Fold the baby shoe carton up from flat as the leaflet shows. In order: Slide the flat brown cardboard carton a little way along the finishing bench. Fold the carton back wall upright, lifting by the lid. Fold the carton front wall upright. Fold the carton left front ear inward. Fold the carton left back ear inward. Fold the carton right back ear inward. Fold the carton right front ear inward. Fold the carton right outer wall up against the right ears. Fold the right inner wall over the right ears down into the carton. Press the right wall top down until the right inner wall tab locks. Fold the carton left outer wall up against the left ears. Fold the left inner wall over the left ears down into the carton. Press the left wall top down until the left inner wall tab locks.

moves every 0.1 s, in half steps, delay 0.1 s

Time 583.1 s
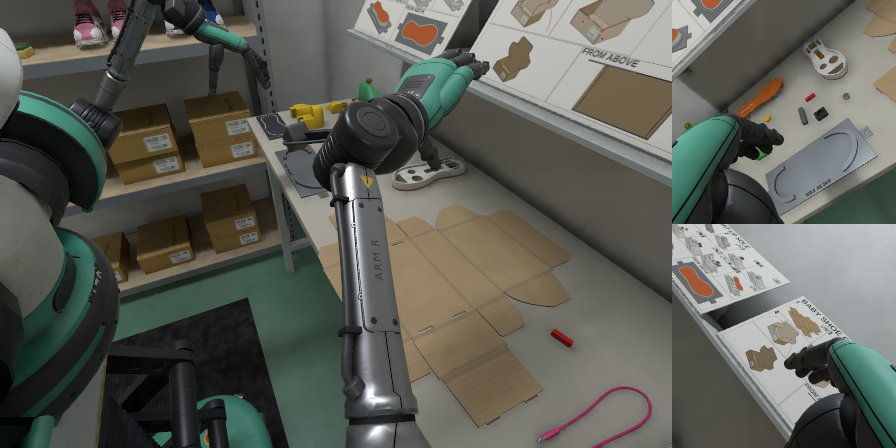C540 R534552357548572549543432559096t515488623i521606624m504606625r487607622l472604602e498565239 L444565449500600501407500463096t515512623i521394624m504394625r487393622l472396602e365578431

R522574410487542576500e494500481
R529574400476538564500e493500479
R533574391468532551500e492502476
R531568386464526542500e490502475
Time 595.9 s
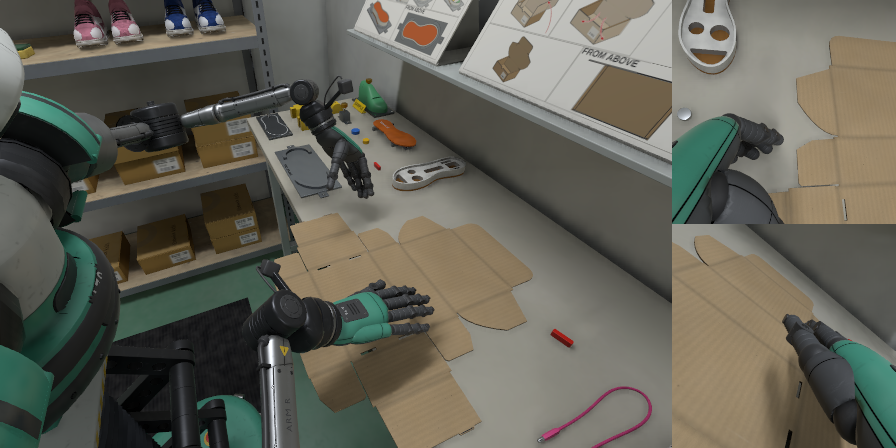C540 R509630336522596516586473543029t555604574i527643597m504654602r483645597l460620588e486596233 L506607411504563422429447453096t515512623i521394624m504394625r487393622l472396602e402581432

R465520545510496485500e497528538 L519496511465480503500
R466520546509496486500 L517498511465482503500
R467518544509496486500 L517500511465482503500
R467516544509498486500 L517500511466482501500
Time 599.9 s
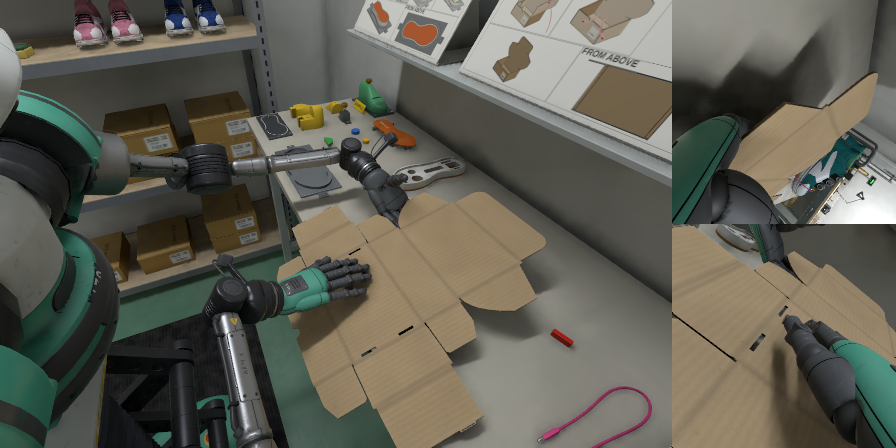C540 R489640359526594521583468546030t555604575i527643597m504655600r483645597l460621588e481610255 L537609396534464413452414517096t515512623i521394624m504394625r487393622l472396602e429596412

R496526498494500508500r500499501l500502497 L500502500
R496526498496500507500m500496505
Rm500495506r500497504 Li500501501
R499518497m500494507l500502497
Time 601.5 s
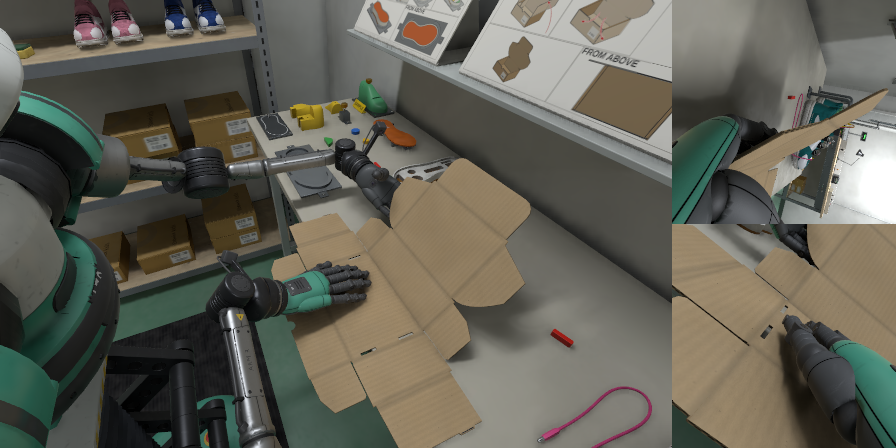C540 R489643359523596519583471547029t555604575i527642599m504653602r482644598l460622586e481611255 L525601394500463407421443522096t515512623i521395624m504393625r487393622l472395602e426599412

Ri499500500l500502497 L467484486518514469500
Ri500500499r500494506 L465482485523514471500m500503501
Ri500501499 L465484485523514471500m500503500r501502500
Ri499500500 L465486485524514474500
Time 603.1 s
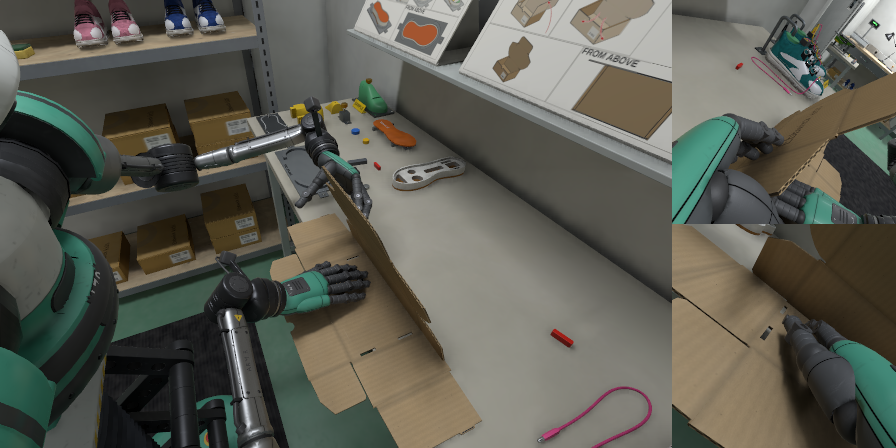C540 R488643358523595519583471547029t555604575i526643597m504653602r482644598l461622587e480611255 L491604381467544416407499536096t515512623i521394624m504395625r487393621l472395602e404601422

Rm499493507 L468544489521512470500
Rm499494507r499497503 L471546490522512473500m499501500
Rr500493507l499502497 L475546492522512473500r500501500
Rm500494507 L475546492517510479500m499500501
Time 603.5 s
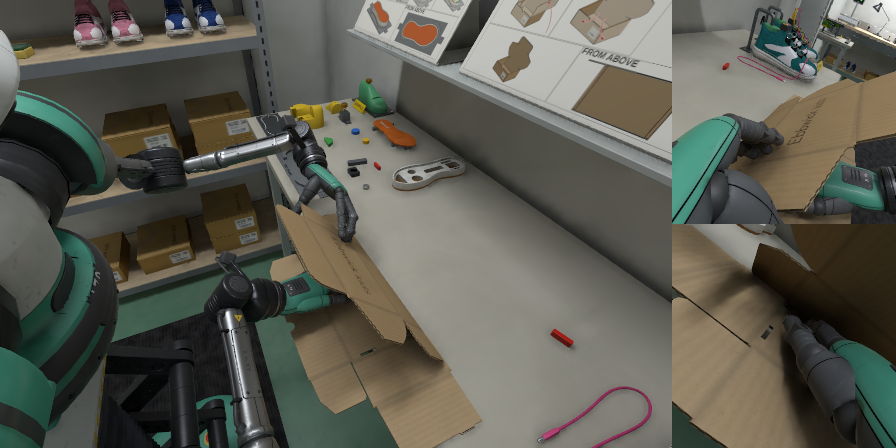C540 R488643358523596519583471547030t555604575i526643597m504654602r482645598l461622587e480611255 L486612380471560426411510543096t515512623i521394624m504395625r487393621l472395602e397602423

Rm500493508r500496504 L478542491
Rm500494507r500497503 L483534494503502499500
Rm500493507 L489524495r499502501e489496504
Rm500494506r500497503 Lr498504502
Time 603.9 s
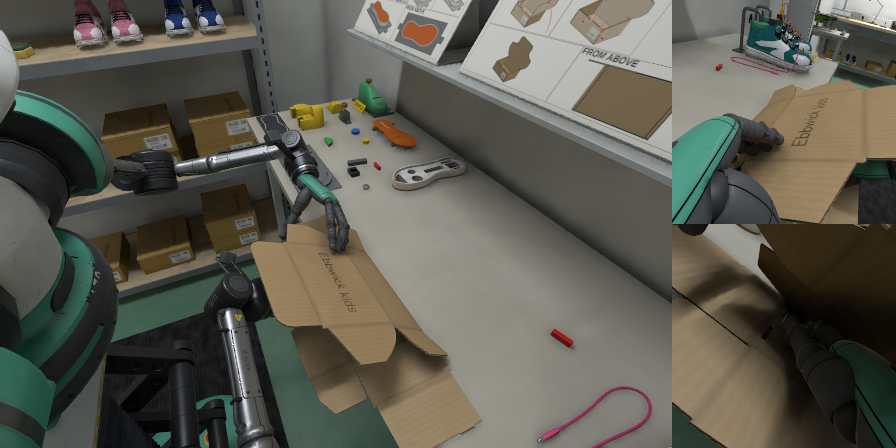C540 R488643358523596519583471547030t555604575i526643597m504654602r482645598l460621587e480611255 L483617380474565428412515545096t515512623i521394624m505391625r489389620l472395602e393603423

Rm500493507
Rm500494505 Lm498505501r497507503
Rm500494505r500498502 Lm498506501
Rm500494505 Lr497508503
Rm500494504 Lm498507501r496509503
Rm499496503 Lr496510503
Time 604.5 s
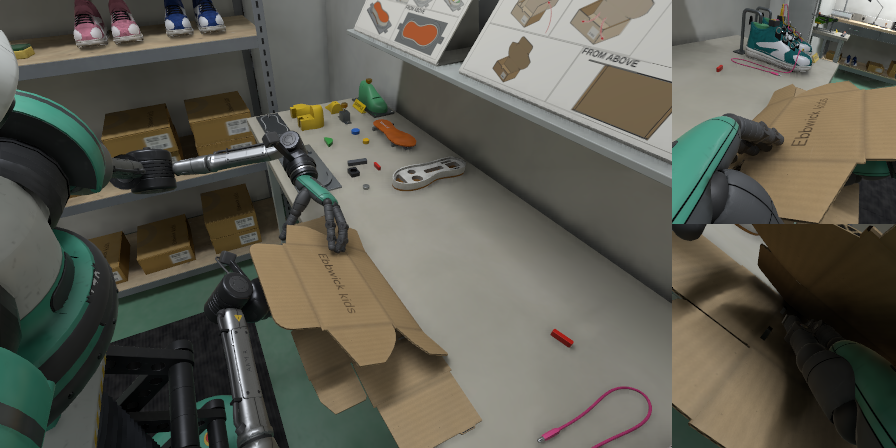C540 R488643358523596519583471547030t555604575i526643597m505654602r482645597l460621587e480611255 L483617379475565428412516545096t515512623i521394624m505392625r489390621l472395602e392603423

Rm499496502r500498502
Rm499495504 Lm498507501r496511503
Ri500499501m499494504
Rr500497504 Lm498507501r495511503
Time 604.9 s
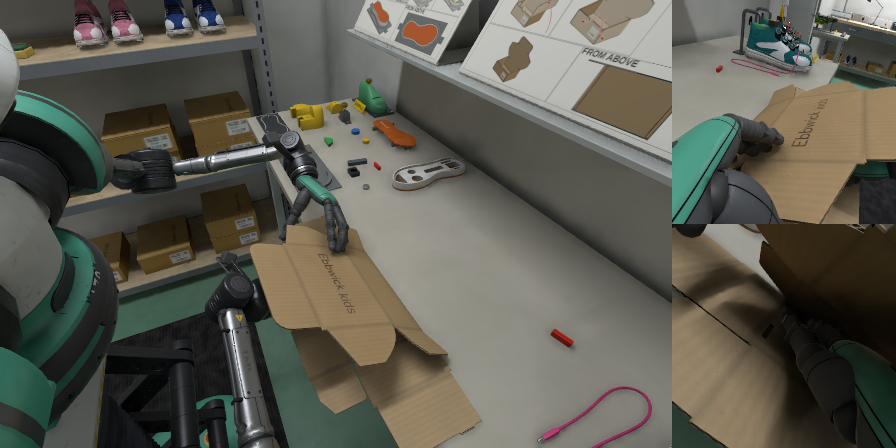C540 R488643358522596519584472547030t555604575i526643596m504654599r482646596l460622587e480611255 L483617379475565428412516545096t515512623i521394624m504393625r489391621l472395602e393603423

Ri500499502m499494506 Lm498507501r495512503
Lm498507501
Rr500496505 Lr496512503
Ri500500501m499494507 Lm499507501r496513504
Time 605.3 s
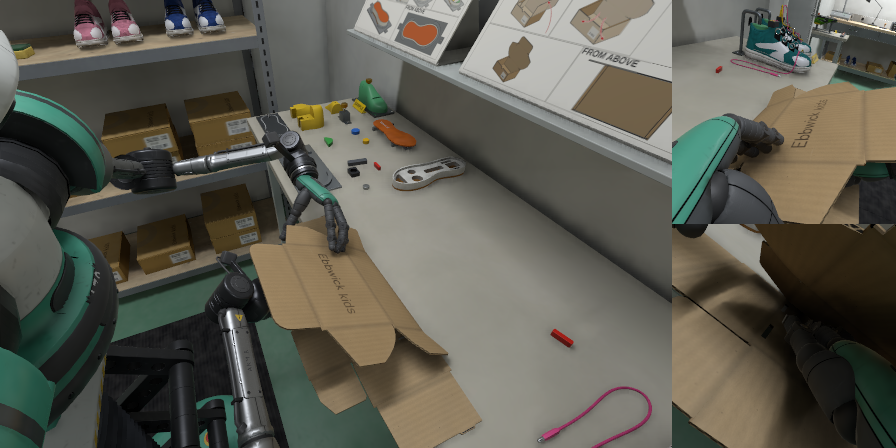C540 R488643358522596519584472547030t555604575i527643597m504653600r483646597l460622587e480611255 L483617379475565428412516545096t515512623i521394624m503393625r488391621l472395602e393603423

Rr499497504
Ri500499501m499494508r499498503 Lr496513504
Ri501499500r499497503 Lr496514503
Ri500496504r500496504
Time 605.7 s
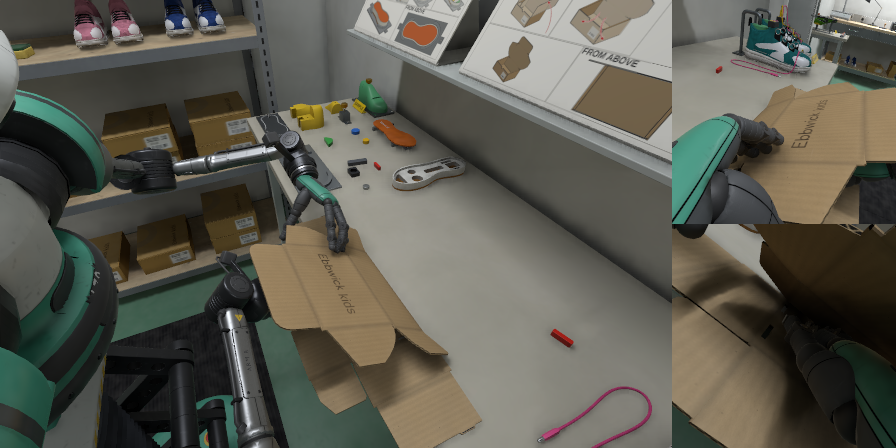C540 R488643358522596519584471547029t555604575i526643598m504653601r482645598l460622587e480611255 L483617379475565428412516545096t515512623i521394624m503394625r488391621l472395602e393603423

Ri501501498m499493508r500497503
Lr496514504
Ri501502496 Lr496515504
Ri500502496m499495506r499498501 Lm500506502
Ri500502496r499498500 L498512499
Ri500502495 L510492503497500516500m500505501
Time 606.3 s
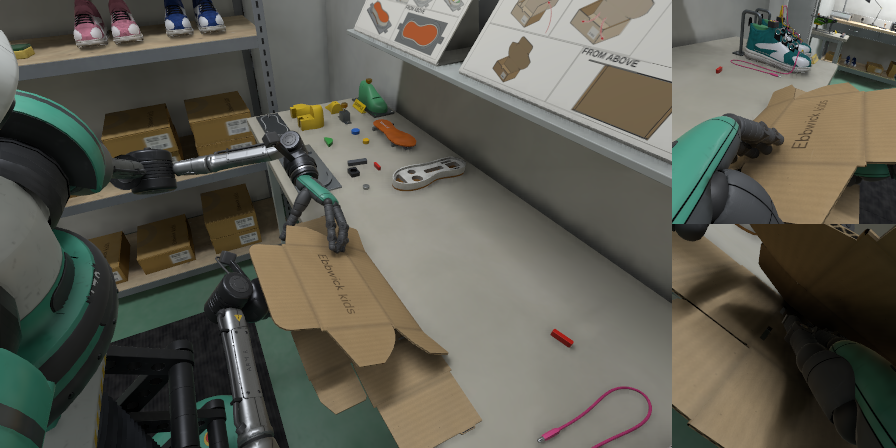C540 R488643358523595519583471547029t555604575i527643598m504653602r482645598l460622587e480611255 L483617379475565428412516545096t515512623i521394624m503395626r488392622l472395602e393603423

Ri500501497m500496505r499498500 L525470508491496522500r496515503
Ri500501499m500494506r500497501 L532458511483492530500
Ri500500501m500493507r500500499 L531456513479490534500m501498500r498509501
Ri500499502m500492508r499501498 L534458512476488535500m501495499r498504501
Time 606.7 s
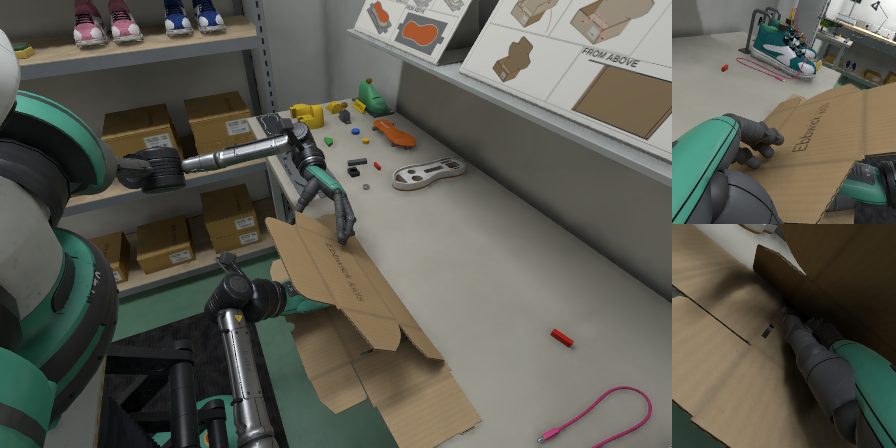C540 R488643358522596519584471547031t555604575i527644596m504654601r482644596l460622587e480611255 L488609381469553421409506540096t515512623i521394624m503399626r484405624l471396602e400602423

Rm500494507 L538460514477488533500r500502500
Rm500493508r500497504l500501498 L542464514478488532500m500497499r501500500
Rr501500502 L546470516478486532500r502498500
Rm499493507r501499503 L549480517478486532500r502496499
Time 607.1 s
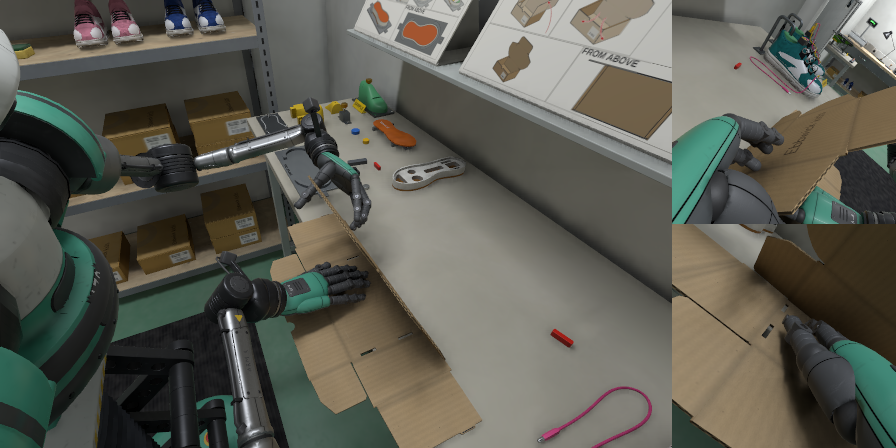C540 R488643358522596519584471547030t555604575i527643596m505655601r482645596l460621587e480611255 L496600383467532411406491532096t515512623i521394624m504394625r485405624l471396602e408600421

Rm499493507 L553486519476486531500r500494499
Rm499492508r501500501 L550494520476488531500r501493498
Rr501498503 L547500518477488529500r502492498
Rm499492509 L541504516477486529500
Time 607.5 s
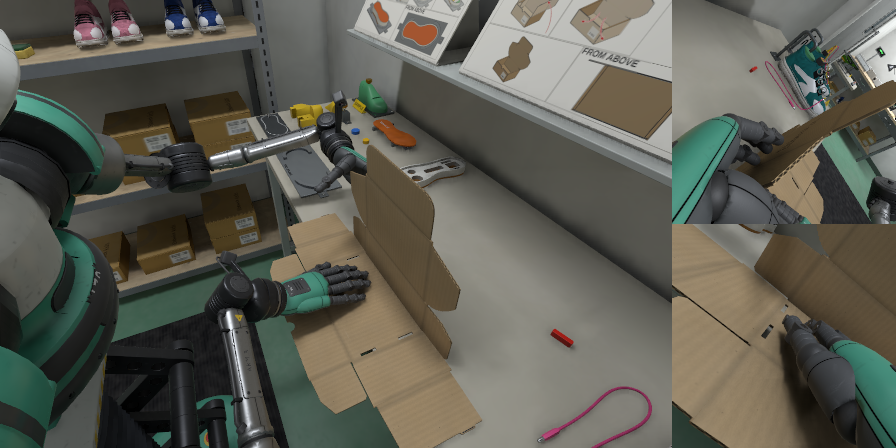C540 R488643358522596519584471547030t555604575i527643597m505654601r482646596l461621587e480611255 L506597387470510405407476527096t515512623i521394624m504394625r486397622l472396602e417599418

Rl499502497 L539506515477486529500
L537510516478486527500
Rm499491509 L536512513477488524500
Rr500497503 L536514513477486524500
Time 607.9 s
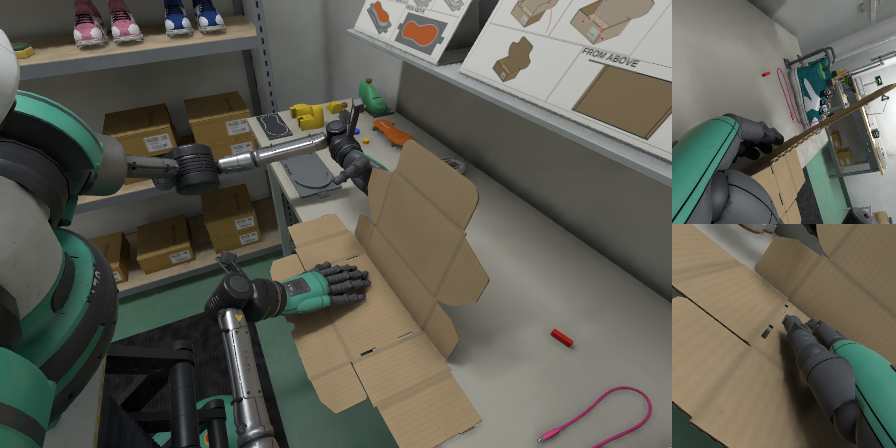C540 R488643358522596519584471547030t555604575i527643597m504654601r482646597l460621588e480611255 L514597390480486403411461523096t515512623i521394624m504394625r488394622l472396602e421599416

L531514513480488523500
Rm499491509 L520510510488492516500
L509506504
hold
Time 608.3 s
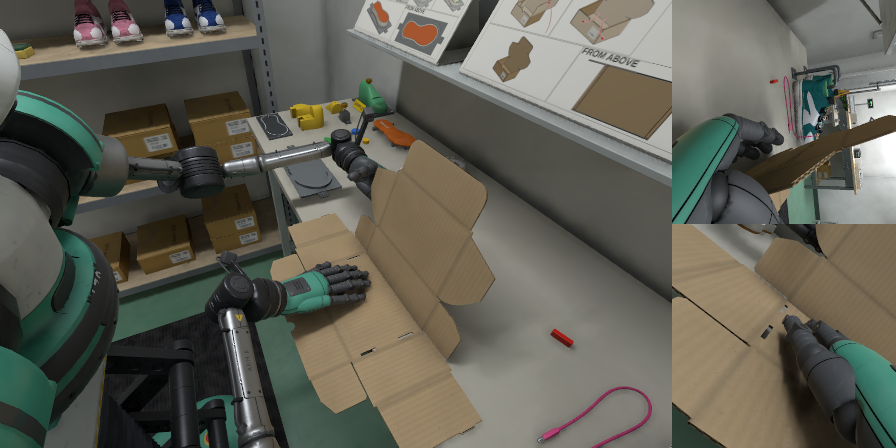C540 R488643358523596519584471547030t555604575i527643597m504654601r482645597l460621588e480611255 L518598391487477403414455522096t515512623i521394624m504394625r488394622l472396602e423599414

Rm499491509r501498503
hold
hold
Rm499491510
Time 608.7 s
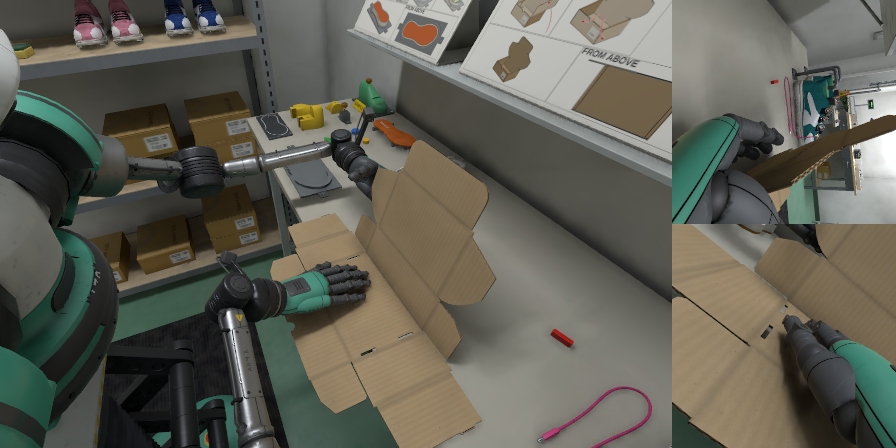C540 R488643358523596519584471547030t555604575i527643597m504654601r483645597l460621588e480611255 L518598391487478403414455522096t515512623i521394624m504394625r488394622l472396602e423599414

Rr500498502 L504504502
hold
hold
Rm499491509r500497503
hold
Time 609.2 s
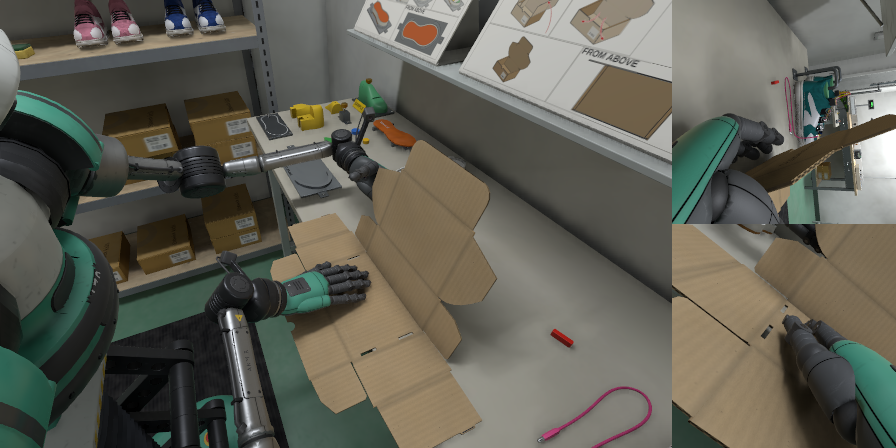C540 R488643358523596519584471547030t555604575i527643597m504654602r482645597l460621587e480611255 L518598391487478403414455522096t515512623i521394624m504394625r488394622l472396602e424599414

Rl500502498
R501508498 L494504522
R501498498m499490510 L483508563
R500488500r501497503e510490507 L476508582505502494500
R500482500m499492508l500500499 L477508565512504484500
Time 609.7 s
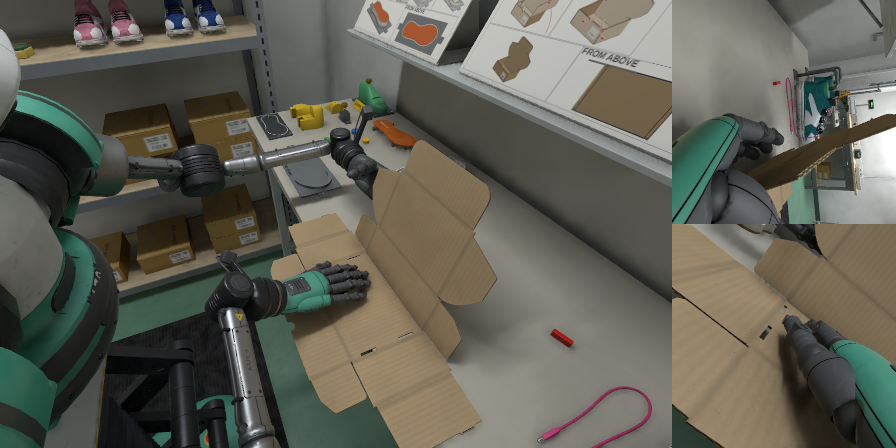C540 R488642358522596518584472547029t555604575i527643597m504652604r482643599l460623586e481610255 L516599399487478403413455522096t515512623i521394624m504394625r488394622l472396602e425596415

R495470496494500508500r500501499 L481506535521508475500
R488452488487496518500m500495504r499503498 L483504521525508472500
R485442480481490524500m500503497l500500499 L485504517526508470500
R488448474479484525500m501508492r500501499l500500499 L487506518524508469500
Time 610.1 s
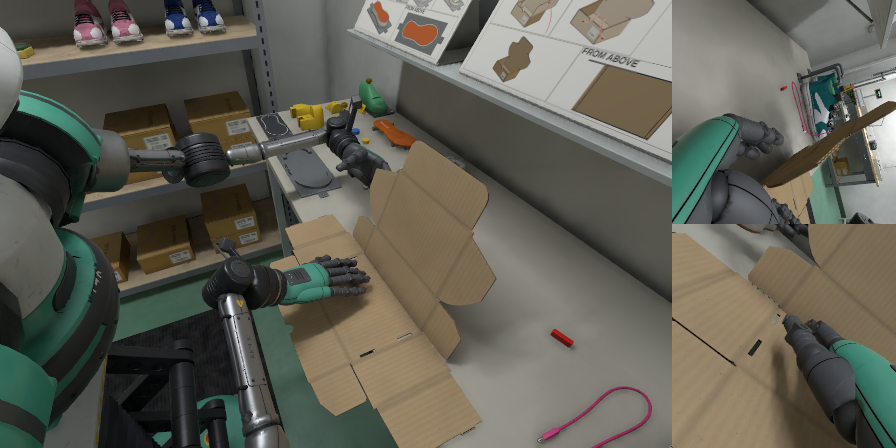C540 R486634357513598513585482550025t555604575i527643597m504644611r482645598l460621588e484608257 L512600406480495402408467521096t515512623i521394624m504394625r488394622l472396602e427592417

R494456471478480523500m501509492l500500499e526468497 L489508514523508471500
R500460469478480523500m501505495l499503496 L490506511525508472500e497484512
R506462470478482523500r500499500 L490506511525508472500e494486513
R509466473477482524500r500499500 L490504511524508469500
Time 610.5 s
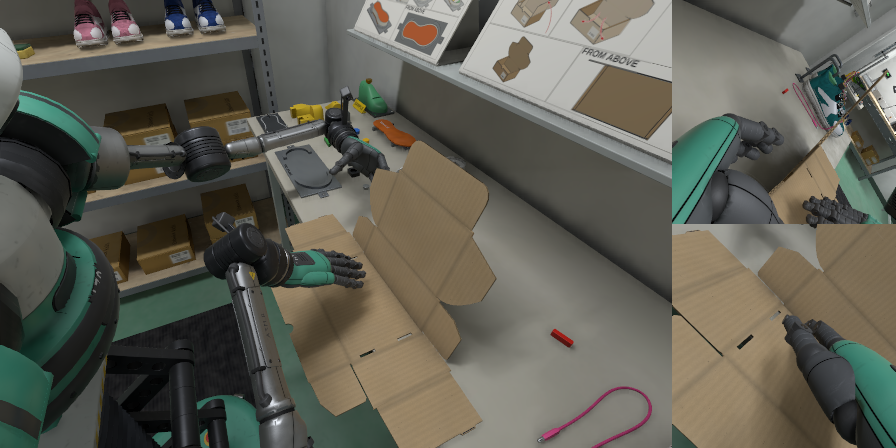C540 R485624350497600499578504562029t555604575i527643597m505653603r483642601l461619589e488602256 L510602409475516404404483522096t515512623i521394624m504394625r488394622l472396602e426589418

R510468480477488524500m500499500r500499500 L492508512523508471500
R509468491475500523500m500499500r499505494e520470536 L492508512523508471500
R508470497475508523500m500504495e525458545 L491508514523508471500
R509470500475512523500e528450543 L489508514523508471500
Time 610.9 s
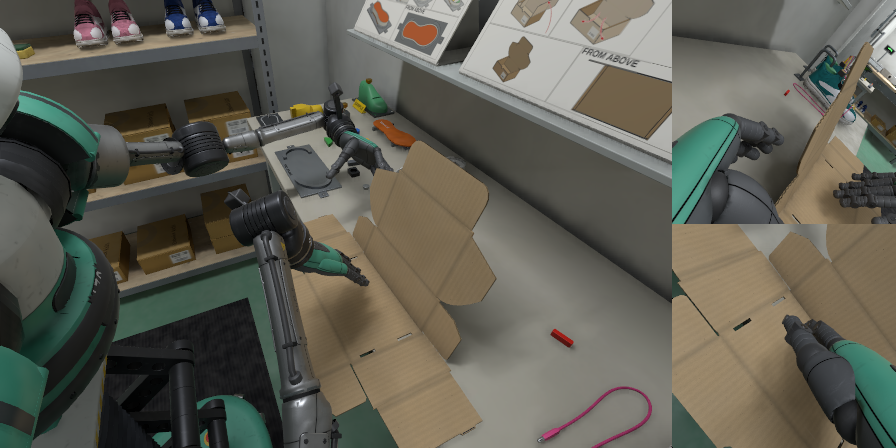C540 R486617346480596482573527563027t555604575i527643597m505648609r483640603l460620588e492596262 L508603412476536410403499526096t515512623i521394624m504394625r488394622l472396602e425588420

R514472498475512523500e526446537 L484510514523508471500
R520472496473512523500r500499500e523444536 L479510512524508469500
R526472497473512523500m500499500e517444533 L471510508522508468500
R528474498475514523500r500503496e516444532 L460510505521508470500
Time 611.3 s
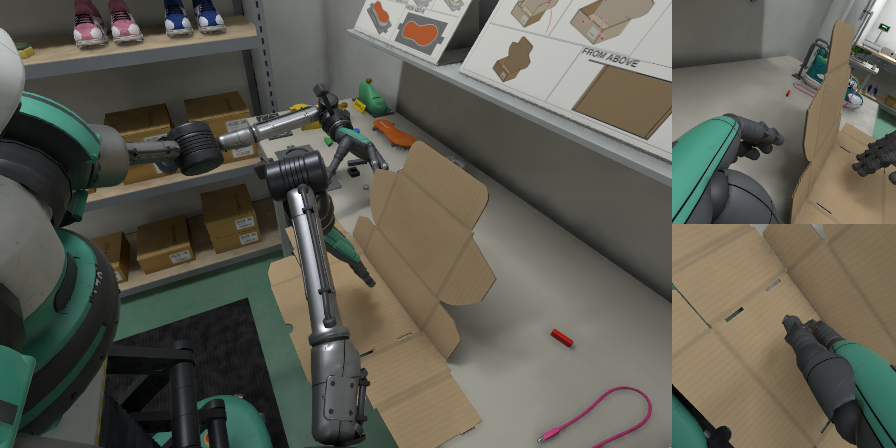C540 R489610345461585466570552549028t555604575i527643597m505650606r483640604l460620588e497585269 L504606415481558420407516533096t515512623i521394624m504394625r488394622l472396602e419590423

R522482500480510517500m500499500e511456523 L450510502521508470500
R513492500491506509500m500506493 L445512500521508470500
L439510497519508469500
R500500500500500500500 L436508493519508469500
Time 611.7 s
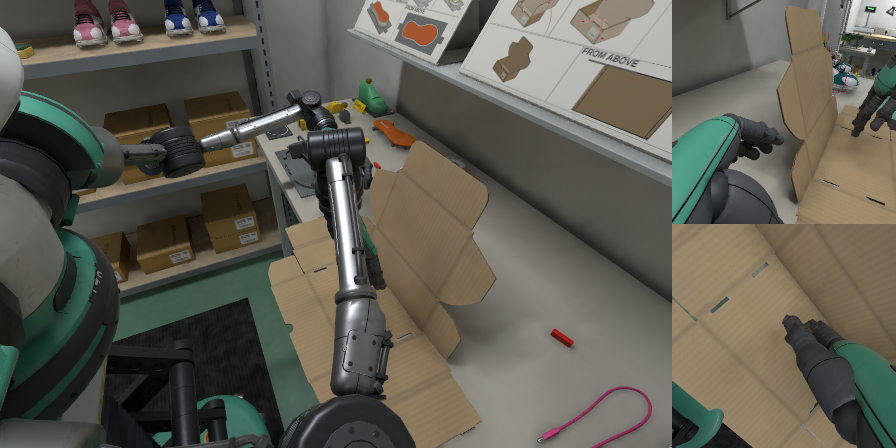C540 R492607345452578461567562541027t555604575i527643597m505649608r483642602l460621588e498580272 L495608416490571430413527540096t515512623i521394624m504394625r488394622l472396602e404594427

R498502499 L432508493521508470500
Rm500499500 L430510493521508470500e405488516
Rl500502497 L444510495516508477500
L470506497
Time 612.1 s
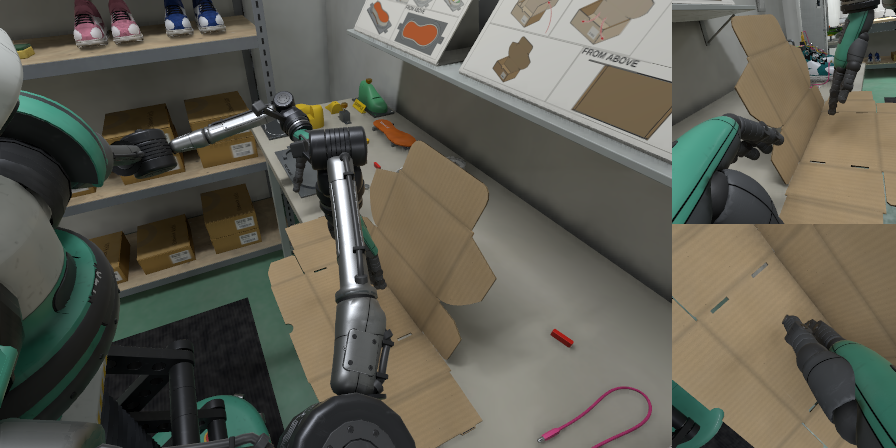C540 R491607345452578461567562541028t555604575i527643597m505649607r483642601l460621588e498580272 L482610415503582442422538550096t515512623i521394624m504394625r488394622l472396602e386593429

Rm500505494 L494502499
hold
hold
Rm500504496
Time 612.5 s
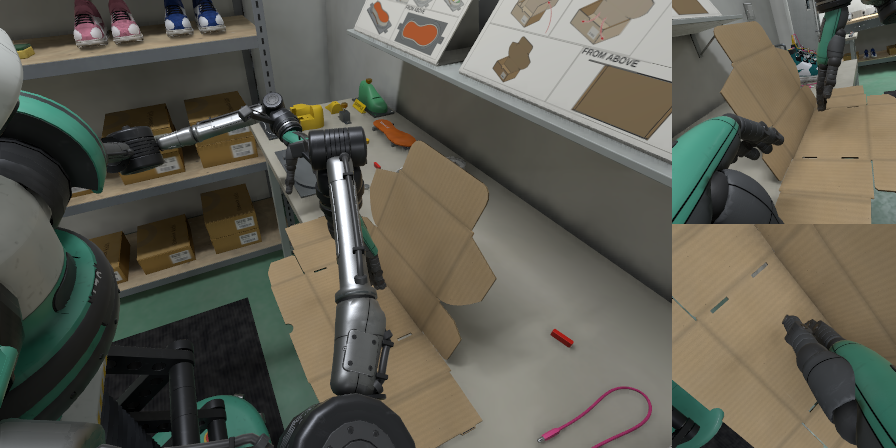C540 R492607345452578461567562541028t555604575i527643597m505650607r483642601l461620588e498580272 L481610415504582443424539552096t515512623i521394624m504394625r488394622l472396602e385592429

Rt501498503i500496505m500498502
Rt499492510i501488512m500449523r501476516l500494505
Rt493485516i502475520m500400504r505423515l506456517
Rt483480516i502473518m501398457r507397478l514423497
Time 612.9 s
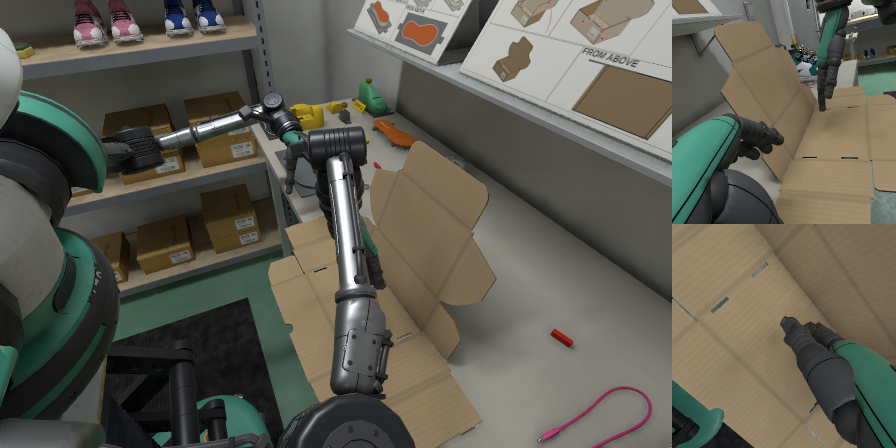C540 R491607345452578461568562541015t555599581i527635605m505622624r483629612l461616593e498580272 L480610415504582443424539552096t515512623i521394624m504394625r488394622l472396602e385592429

Rt479483510i501480512m501441437r506424441l516427461
Rt485489506i500489505m501486455r503470447l519464452
Rt493495501l506494468
Rt499497500m500501496l500500490
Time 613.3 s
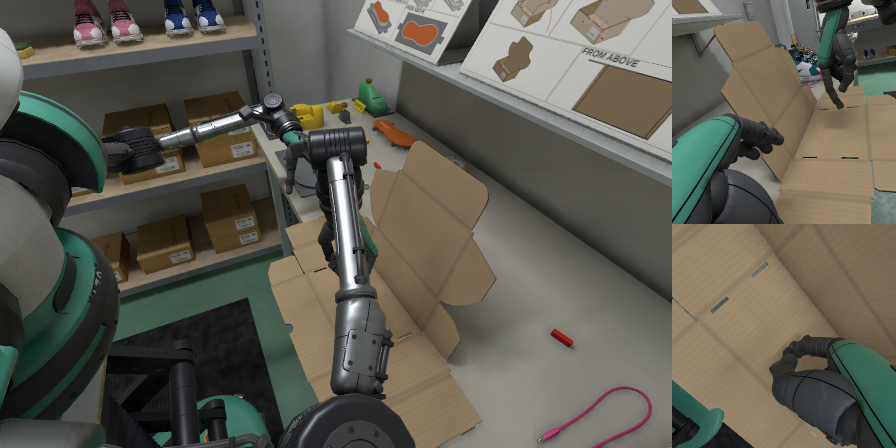C540 R491607345452578461568562541000t533580595i529611621m506540566r490536565l479537562e498580272 L480610415504582443424539552096t515512623i521394624m504394625r488394622l472396602e385592429

Rr500501495l500501495 Li500499500
Rt500499500 Lt517491502i500493497m500497500r500499500
Lt548461497i502483492m500486497r499492497l499498499
Lt559431480i504469479m500472492r497479491l496494496
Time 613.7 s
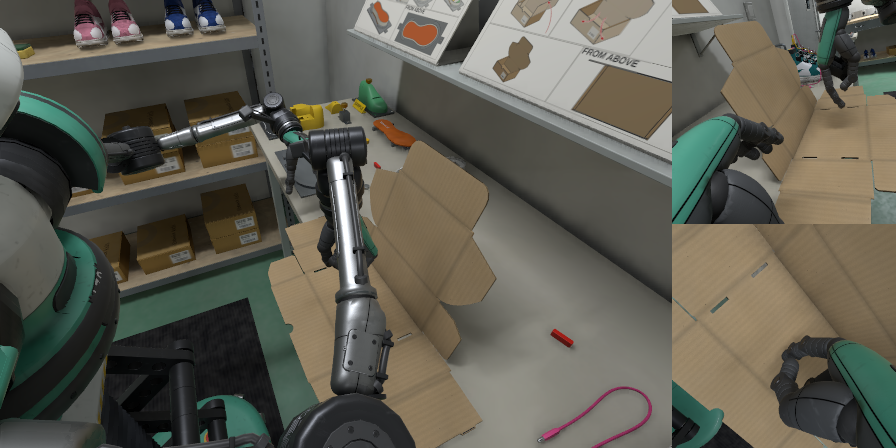C540 R491607345452578461568562541000t533578594i529610621m506540564r490537559l478538555e498580272 L480610415504582443424539552096t525508624i521392623m504392625r488393622l472395602e385592429

Lt538412460i505469477m500462482r496474486l492488490
Lt496418454i504478480r496473482l491486488
Lt479447468i502490489m500484488l492487487
Lt485479487i501497496m500494494r499494495l496494493
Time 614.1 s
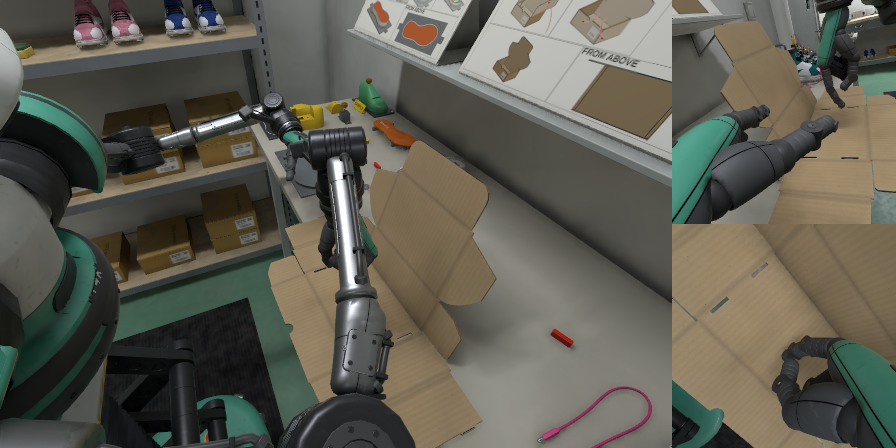C540 R491607345452578461568562541000t533578595i529610621m505541564r490537559l478538554e498580272 L480610415504582443424539552039t571411583i526360602m504353608r483362605l464383593e385592429

Lt493497501i501500500m500505504r500502502
Lt495508510i502509508m501553521r501529517l499504504
Lt488514515i502517514m501599499r505580510l505543515
Lt479518514i502524516m501597457r507598469l514576495
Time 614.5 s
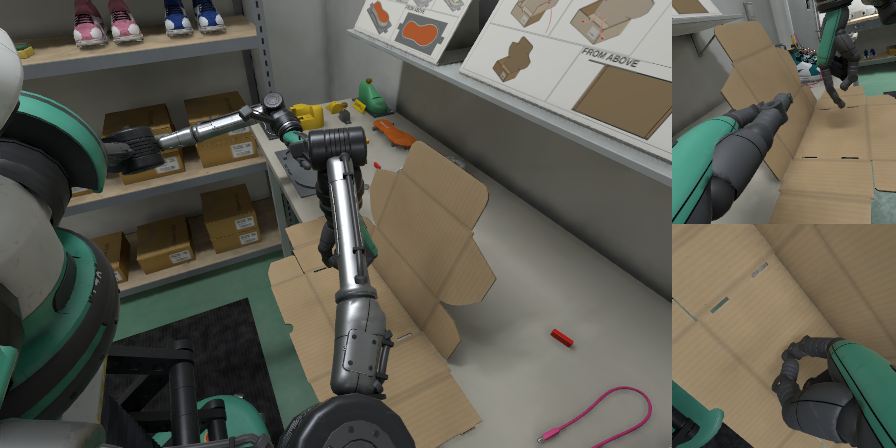C540 R491607345452578461568562541000t533578595i529610621m505541564r490537559l478538554e498580272 L480610415504582443424539552014t556403583i528367608m504381623r484376614l461384593e385592429

Lt477514508m501556442r506570443l516573461
Lt485507502r503525448l519535450
Lt494504501i500502500m500501488l507506470
Lt499503501i500499499m500500494r500499493l500500491
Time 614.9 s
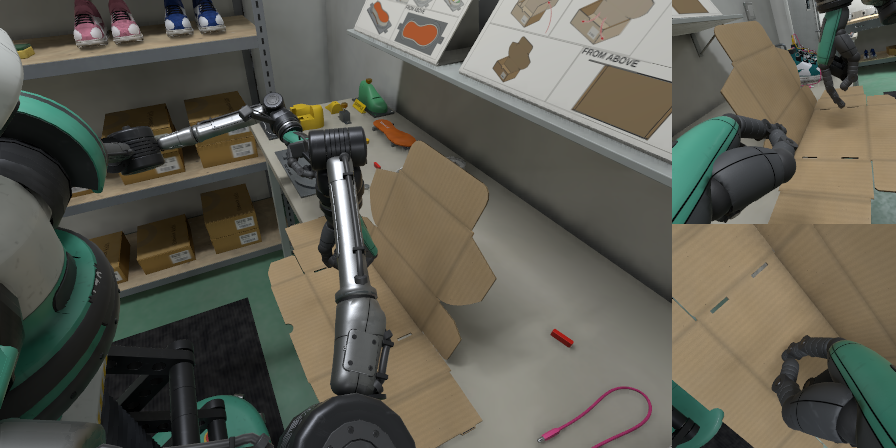C540 R491607345452578461568562541000t533578595i529610621m505541564r490537559l478538554e498580272 L480610415504582443424539552000t533419594i529391623m505460568r491463562l479463558e385592429

L495504497503500499500t500501500i500499498m500499495r499499497l500499496
L476518486507496490500t500502500i500498498l500499497
L452532475511494478500i501497498r500500499l500500498e410472503
L442540465513494473500i501497498l500500499
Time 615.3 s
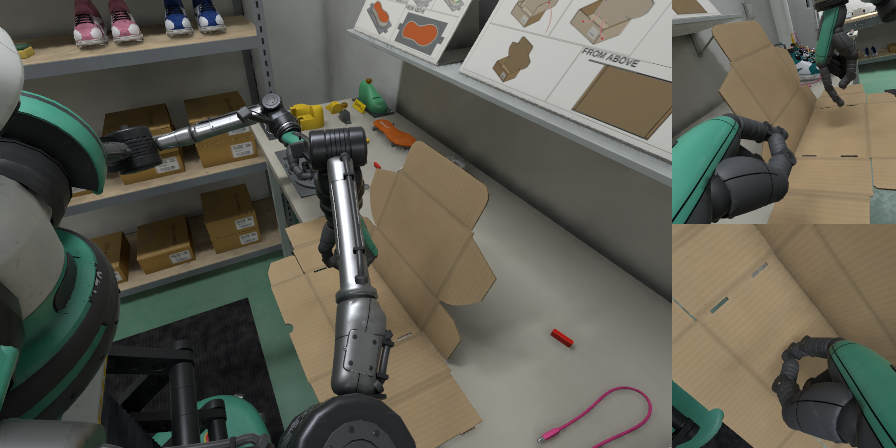C540 R492607345452578461567562541000t533578595i529610621m505541564r490537559l478538554e498580272 L476613413511584447426542552000t533422594i528394624m505459564r490462559l478463555e376590429

L445538458515494474500i501496497e406482483
L451538454515494474500i500496497e415522461
L446542451514494471500i500496497e413548437
L441546447512492470500i500496497
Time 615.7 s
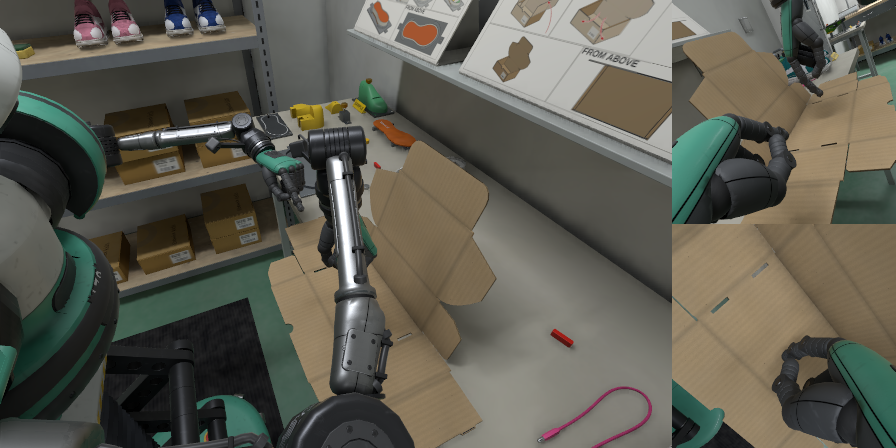C540 R491607345452578461567562541000t533578595i529610621m505541564r490537559l478538554e498580272 L468620406527586456431549554000t533422594i528394624m505459564r490462559l478462554e357593422

L439548434507488468500i501496497
R500508500 L442550423500486469500i501496497
R509542504500498500500e504488491 L448550415495484469500i501496497
R516576508500496500500e506480487 L457548410493486468500i500496497
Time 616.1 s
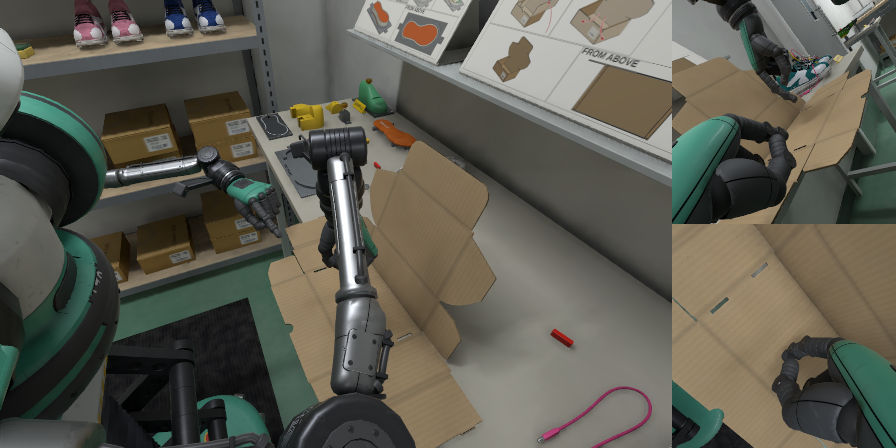C540 R492608345452578461567562541000t533578595i529610621m505541564r490537559l478538554e498579272 L457629392549579463439561551000t533422594i528394624m505459564r490462559l478462554e339604398

R516572508e505480489 L471552410493486468500i500496497
R507546504e504488493 L487556413494484466500i500496497
R502524501e504490493 L500566422492482467500i501496497
R498518499e503492495 L512572426492484467500i501496497e518530395
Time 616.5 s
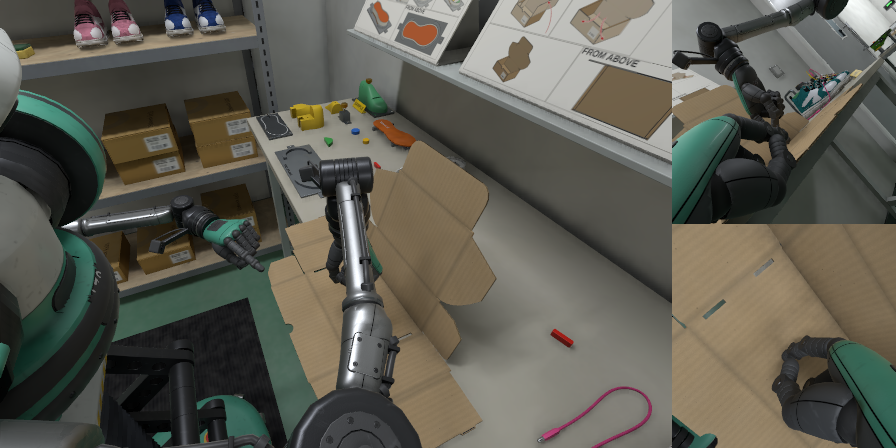C540 R494620346452578460567562542000t533578595i529609621m505541564r490537559l478538554e499576270 L452639374569564466450576541000t533422594i528394624m505459564r490462559l478462554e334611369

Re502494496 L523566426491484469500i501496497e524526436
Ri500501500 L535554428492486471500i500496497e525524472
L560536440494490484500i500496497e535530510
R499510497i501502500 L578518454i500496497e546536525
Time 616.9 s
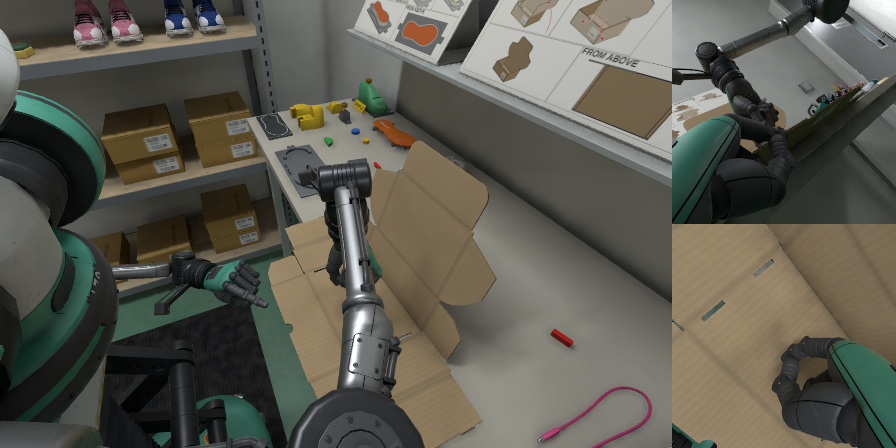C540 R494620347454580461568560543000t533578595i528607622m505541564r490537559l478538554e500575270 L461651358585545471464588531000t533422594i528394624m505459564r490462559l478462554e341617361

L559506475i501496497
Ri501504499 L524504492i501496497
Ri502506498 Li501496497
Li501496497
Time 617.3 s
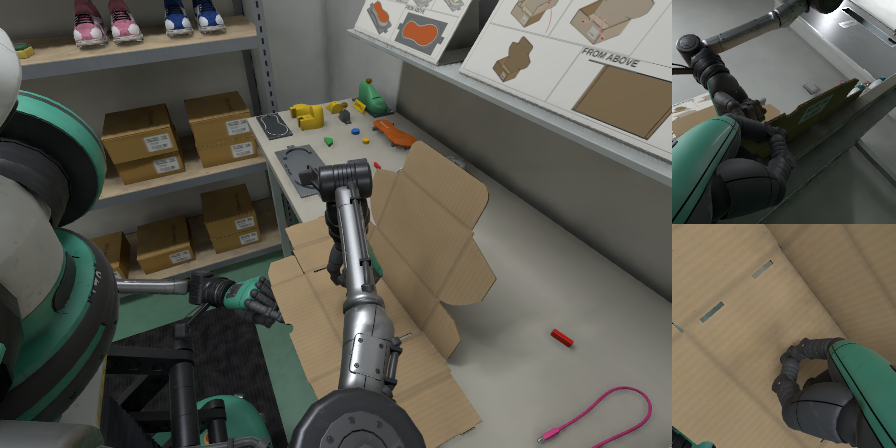C540 R494620347454580461568560543000t533578595i528606623m505541564r490537559l478538554e500575270 L468652355585545472464588531000t533422594i528394624m505459564r490462559l478462554e345620363

Ri502506498 Li500496497
Ri502507497 L502492501501500498500i500496498
R497512496 L500478500502498496500
L500466500504496493500
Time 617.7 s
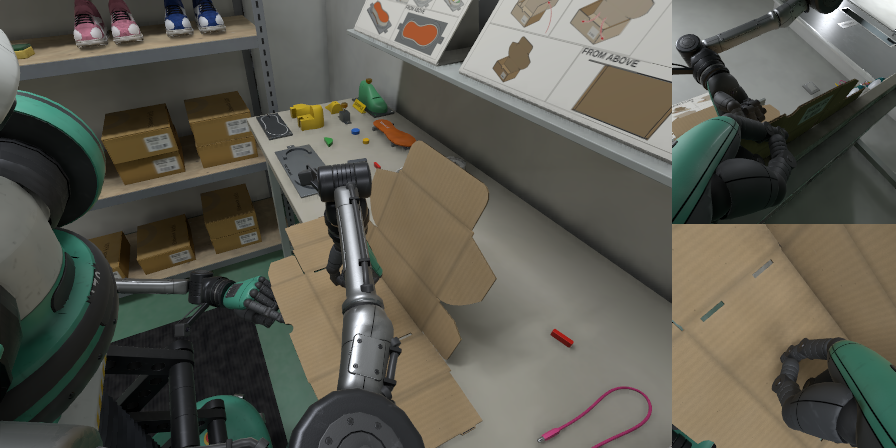C540 R494620347454580461568560543000t533578595i528607622m505540564r490537559l478538554e500575269 L468650355585544472465588532000t533422594i528394624m505459564r490462559l478462554e345620363

Ri502508497 L504464502504494491500i501496497
R498512499i502508497 L509462504505494489500i501495496
Ri502509497 L514460507505492489500
Ri502509496 L518460509507492490500i501491494e500500496
